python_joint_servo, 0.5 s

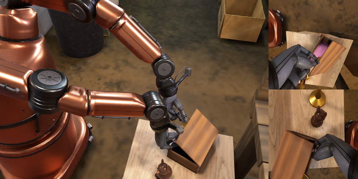R joints 5 103 56 31 86 -54 -9, 691 4 630, 65 46 -60, -36 -52 -78, 6, tips 13 26 105, 13 51 105, 5 38 60, -8 34 55. L joints -17 82 -33 58 48 30 129, 694 62 690, 79 -40 -47, 45 -14 88, 0, tips 13 -33 104, 14 -45 105, 5 -38 53, -9 -35 47. Torso joints 18. Camera 704 -479 1394, -23 64 -73, 94 33 0
right.servo_j([0.090, 1.802, 0.982, 0.548, 1.498, -0.950, -0.150])
right.gripper.move(0.006)
right.move_thumb(0.013, 0.026, 0.105)
right.move_index(0.013, 0.051, 0.105)
right.move_middle(0.005, 0.038, 0.060)
right.move_ring(-0.008, 0.034, 0.055)
left.servo_j([-0.292, 1.423, -0.583, 1.010, 0.843, 0.523, 2.256])
left.gripper.move(0.000)
left.move_thumb(0.013, -0.033, 0.104)
left.move_index(0.014, -0.045, 0.105)
left.move_middle(0.005, -0.038, 0.053)
left.move_ring(-0.009, -0.035, 0.047)
torso.move(0.018)

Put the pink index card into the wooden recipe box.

right.servo_j([0.278, 1.586, 0.898, 1.115, 1.388, -0.986, 0.199])
right.gripper.move(0.005)
right.move_thumb(0.013, 0.027, 0.105)
right.move_index(0.013, 0.052, 0.105)
right.move_middle(0.005, 0.037, 0.062)
left.servo_j([-0.292, 1.423, -0.582, 1.011, 0.843, 0.522, 2.255])
left.move_thumb(0.014, -0.045, 0.101)
left.move_index(0.016, -0.035, 0.102)
